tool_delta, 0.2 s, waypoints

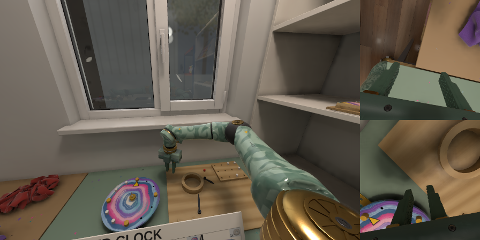R -50 466 503, -1 100 0, 94 1 -35, 25. L -567 391 -2, 0 100 -1, -17 1 99, 70. Base. Camera 574, 0 35 94, 100 0 0

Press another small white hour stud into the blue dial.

R498498500501500500500 L502500501499498500500 B483480500
